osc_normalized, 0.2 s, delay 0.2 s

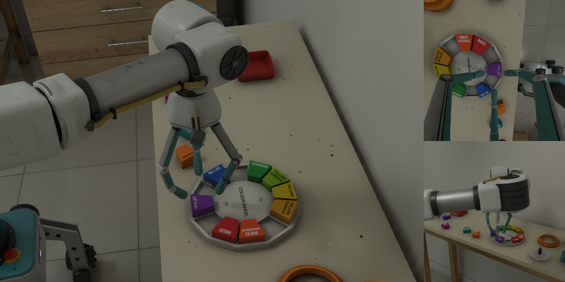R 548 -361 835, -1 0 -100, -81 59 1, 53, tips 0 -34 200, 29 17 200, -27 16 199. Camera 459 -1030 1513, 13 75 -65, 97 -22 -6

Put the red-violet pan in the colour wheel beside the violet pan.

[-0.007, 0.347, 0.016, 0.032, 0.084, -0.222, 0.38, 0.000, 0.000, 0.000, 0.000, 0.000, 0.000, 0.000, 0.000, 0.000]
